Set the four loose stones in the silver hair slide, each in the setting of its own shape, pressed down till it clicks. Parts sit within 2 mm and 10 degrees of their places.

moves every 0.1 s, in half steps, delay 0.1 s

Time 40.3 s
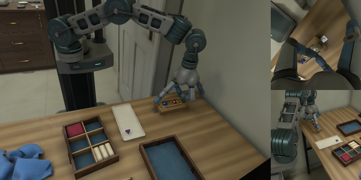C536 R562618399500600500534500406005t500487628i616500644m500512628r381500642e495533417

R500524500
R500520500
R500514500
R500508500
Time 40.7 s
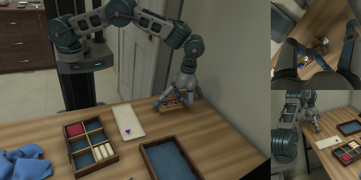C536 R562622399500600500533500406005t500488628i616500644m500512628r381500642e496534417

R498506501
hold
hold
Rt500501499
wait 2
R500506500t500503498m500496497
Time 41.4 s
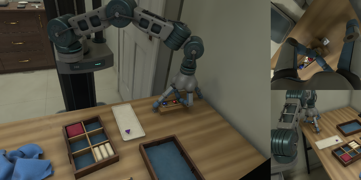C536 R562623399500600500533500406005t500488627i616500644m500513628r381500642e496535417

R500510500t500505495i496500503m500492493r502500501
R500516500t500508492i494500504m500488489r504500503
R500524500i493500505r506500505
R498530501i493500505r507500505
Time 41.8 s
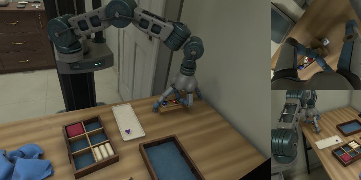C536 R562623399501600500533500406005t500488626i612500647m500513627r382500643e496535417

R498536501t500507494i493500504m500487490r507500505
R498540501501500502500i493500504r507500505
R498540501t500507496i492500504m500487492
R498540501i493500504r507500505
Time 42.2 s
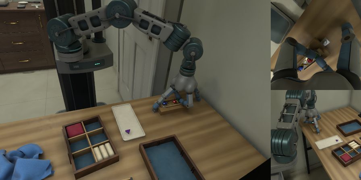C536 R562624399501600499533499406006t500487623i604500652m500513624r381500642e497536417

R498536501
R498524501
R498510501
R498502501
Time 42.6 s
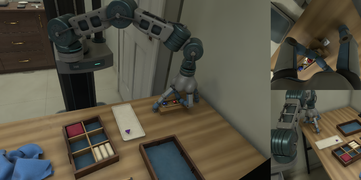C536 R562624399500600500533500406006t500487624i599500655m500513624r381500643e496535417

R499496503
R499494503t500508494i499500500m500487490r507500505
R499492503r507500505
Rm500487488r507500505
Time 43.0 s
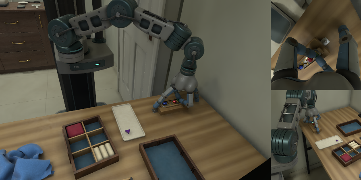C536 R562623399500600500533500406005t500488627i598500656m500512627r384500645e496534417

Rm500487487r507500505
R501498502r507500505
hold
hold
hold
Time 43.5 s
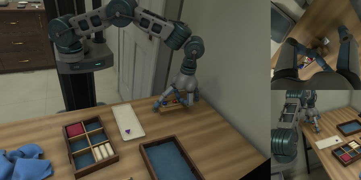C536 R562622399500600500534500406005t500488627i597500656m500512627r385500646e496534417

hold
R501502502t500504496m500493494r504500502
R501504502t500499500m500499500r499500500
Rt500498500m500502500r500500501
Rt500495500m500505500r501500501
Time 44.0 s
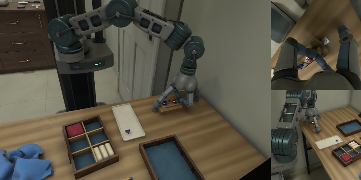C536 R562623399500600500534500406007t500487627i597500656m500513628r384500645e496534417

Rt500493501i508500496m500508500r499500499
Rt500495500i517500490r494500495
Ri518500489m500504500r493500494
Rt500499500i517500488m500501500
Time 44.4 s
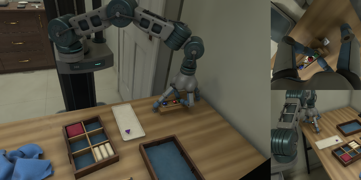C536 R562623399500600500534500406020t500481627i612500647m500520628r378500640e496534417

R499498498i512500491
R497486497i509500493
R490472493i504500497r499500499
R473462484497500493500i503500498e455472496
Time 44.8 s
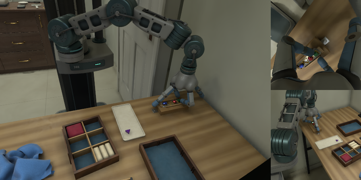C536 R561620399500600500534500406020t500480627i623500639m500520628r376500639e495533417

R455458472495500483500e418460493
R436458459490500472500i501500499
R426464452485498465500
R417470447482498464500
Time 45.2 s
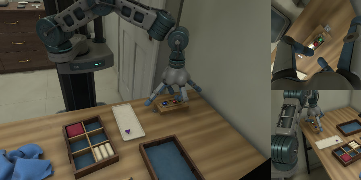C536 R550612391519598492533486407020t500480627i624500638m500520628r376500638e473522416

R411474443480498470500
R407480438480500480500
R408486436483500490500
R407488434487500499500
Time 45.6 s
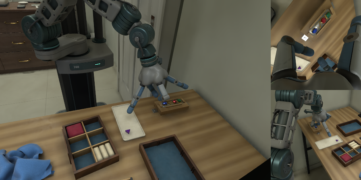C536 R531607378534592479530468410020t500480627i624500638m500520628r376500638e451513418

R407490434490500507500
R407494434491500510500e451492493
R407496434492500512500e455494492
R408498436495502518500e468496488
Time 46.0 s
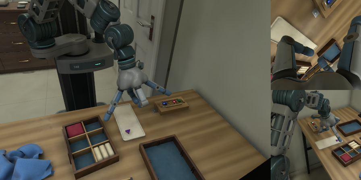C536 R508605362528592472533464413020t500480627i624500638m500520628r376500638e440510417

R413500436499504527500e486504482
R420502437503504536500
R427506443508504542500
R433508447514504546500
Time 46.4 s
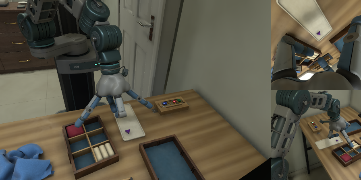C536 R490606349502597475539476411020t500480627i624500638m500520628r376500638e440512411

R439510451518504547500
R446514456518504540500
R453516464516504532500
R464518474509502520500
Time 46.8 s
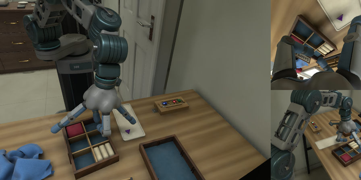C536 R479609341479597487541497409020t500480627i624500638m500520628r376500638e451518400

R477522484504502509500
R488528492
R499534498
R502530499498500501500
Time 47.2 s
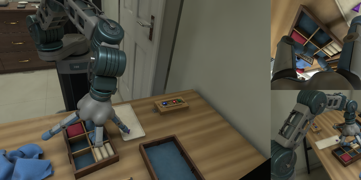C536 R476615339475596489540500408020t500480627i624500638m500520628r376500638e453522396

R500522500
hold
R501504502
hold
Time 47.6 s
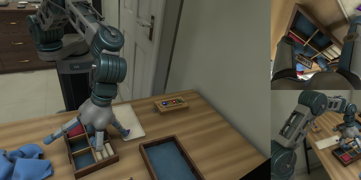C536 R476617339475596489540500408020t500480627i624500638m500520628r376500638e454523396

R500500500
R500500500
R504500509
R509500520
R511502526
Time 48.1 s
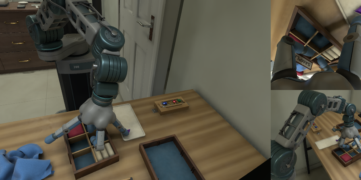C536 R477618342475596489540500408020t500480627i624500638m500520628r376500638e454522397

R511506524
R509506525
R510504526
R510502528i499500501
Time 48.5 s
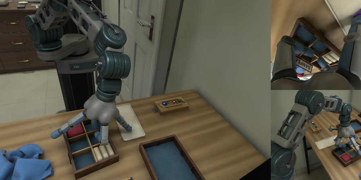C536 R479618346476596489540499408020t500480627i625500637m500520628r376500638e454521400

R509500525
R503492512
R499482498
R497470493
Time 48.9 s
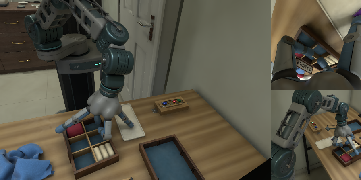C536 R480616349475596489540500408020t500480627i624500638m500520628r376500638e454520402

R496464491
R498476495
R499492498
hold
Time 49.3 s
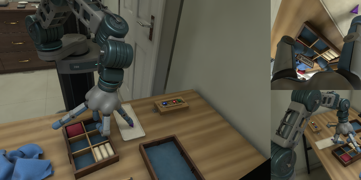C536 R479611348475596489540500408020t500480627i624500638m500520628r376500638e453518402

hold
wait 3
R503490503501498497500
R506480504500496496500
R510480507496492486500e466490517
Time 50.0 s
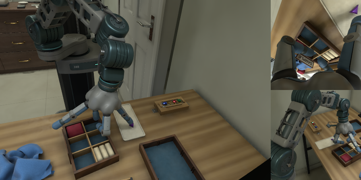C536 R480610348476596489541500409020t500480627i624500638m500520628r376500638e452516403

R512484508491486475500e443482525
R512486512487480466500
R517488514484476459500
R521492517483472457500
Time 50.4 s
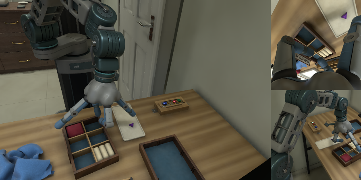C536 R483607350495598480550485415020t500480627i624500638m500520628r376500638e438511410

R523492518483466462500
R532496523483460472500
R540500526486456482500
R544504526487452495500
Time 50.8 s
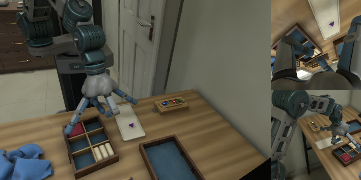C536 R490606354525592471564462433020t500480627i624500638m500520628r376500638e429508416

R546508525490452507500
R548514525496452515500
R547518523503456523500
R539522518513462529500
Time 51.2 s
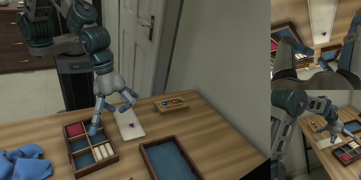C536 R500608359529593476585464461020t500480627i624500638m500520628r376500638e436510414

R535526515520468535500
R530530513522474534500
R527534512521480532500e575548462
R521540508515486524500
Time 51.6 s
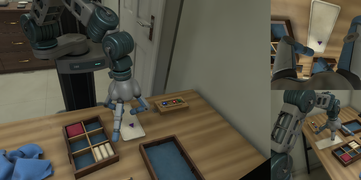C536 R507615363506600496598493481020t500480627i624500638m500520628r376500638e451518405

R516546506508492514500
R508536503504496505500
R501522502
hold
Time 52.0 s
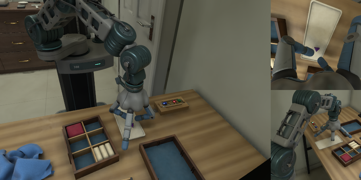C536 R509622364500600501599500485020t500480627i624500638m500520628r376500638e458523402

R501504502
hold
R500500500
hold
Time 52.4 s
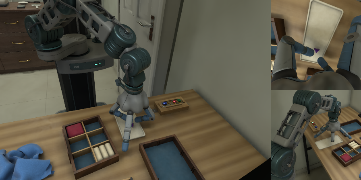C536 R509623365500600501599500485020t500480627i624500638m500520628r376500638e458523402

hold
hold
R500510500500502500500
R500520500
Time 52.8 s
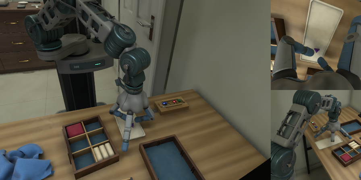C536 R509623365500600500599500484020t500480627i624500638m500520628r376500638e458524402

R500526500498502501500
R500522500498502501500
R500516500
R500510500
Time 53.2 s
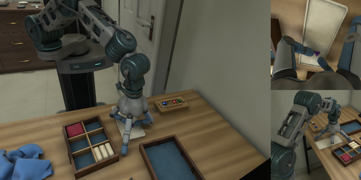C536 R509628364500600500599500483020t500480627i624500638m500520628r376500638e459526401

R500506500
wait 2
Ri501500499
Rt500505500i499500500m500495500
Ri499500500
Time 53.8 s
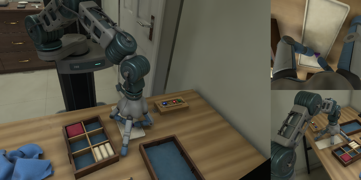C536 R509629365500600500599500483020t500480628i625500638m500520628r376500638e459526401

Rt500505500m500495500
Rt500505500m500495500
Rt500505500m500495500
Rt500505500i501500500m500495500
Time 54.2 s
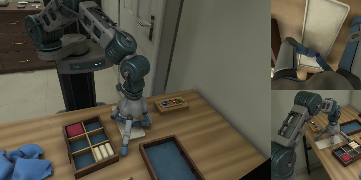C536 R509629365500600500599500483008t500487628i623500638m500514628r376500638e459526401

Rt500501498i500500501m500498497r501500501
Ri499500502r502500502
Ri494500505r503500503
Ri496500503r503500503
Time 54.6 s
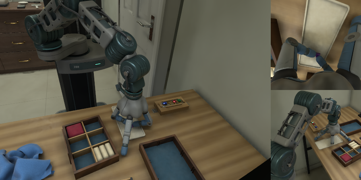C536 R509629364500600500599500483008t500487628i624500638m500514628r377500639e459526401

hold
Ri494500505m500498499r503500502
Ri496500504
R498500501
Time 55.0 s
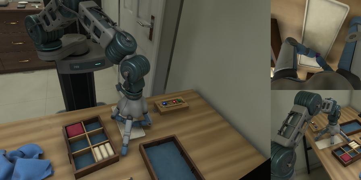C536 R509628365500600500599500483008t500487627i621500640m500514628r378500640e459526401

R500494500i495500504r505500504
R500484500i498500502r504500503
R503468503499498498500
R508458508497494497500i498500501r502500502
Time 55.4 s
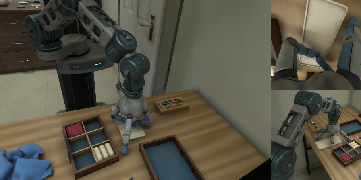C536 R509626365500600500599500483008t500487627i618500643m500514628r382500643e458524402

R515454513491484491500i499500500
R522456519486476482500
R522460521481468478500i499500501
R523466523479462477500
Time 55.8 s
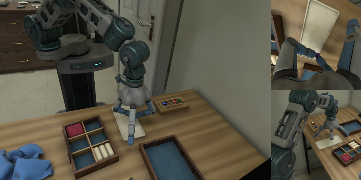C536 R513617367510599493599490497008t500487627i617500643m500514628r384500645e452517409

R525474522479460477500
R527478521478458479500
R528482523477456482500e472492530
R528484525477456488500
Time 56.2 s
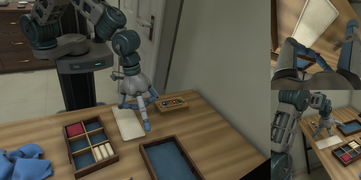C536 R519611372529594482593477529008t500487627i616500645m500514628r384500645e446513415

R530486524478454495500
R532488523480452500500
R533492525482452504500
R532492523483452505500
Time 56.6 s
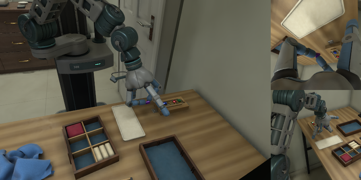C536 R526608377539590480573483566008t500487627i616500645m500514628r384500645e446512418

R534492522482452508500
R535496524482454508500
R533498525482454508500
R532498523483452510500
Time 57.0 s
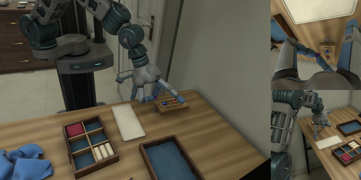C536 R534607383540590482546497589008t500487627i616500645m500514628r384500645e450512419

R532500523486452513500
R534502522488454518500
R534504522493456523500
R533504520497458528500e556524488
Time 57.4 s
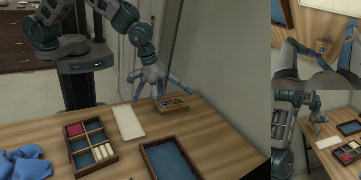C536 R540607387536593487516508598008t500487627i616500645m500514628r384500645e458514418

R530508519499460533500e566528490
R530510519502460534500e576534488
R530512519506464532500e576534488
R527514516507468530500
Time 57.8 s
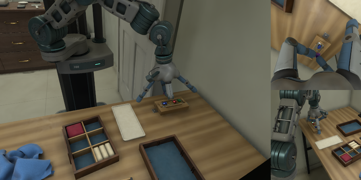C536 R547609392513599496481506598008t500487627i616500645m500514628r384500645e473521415

R522520514504476524500
R519526513503482516500
R513522510t500501500m500498498
R505516502501498502500
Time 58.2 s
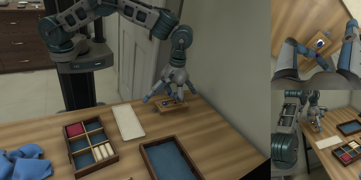C536 R550614395500600500467500594008t500487627i616500645m500514628r384500645e484527415

R500510500500500500500
R500504500
hold
hold
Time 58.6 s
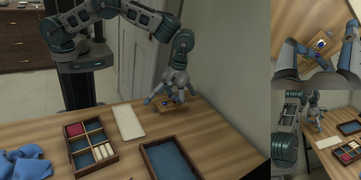C536 R550615395500600500467500594008t500487628i616500645m500514627r384500645e485527415

hold
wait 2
R500512500500498500500
R500522500
R500526500
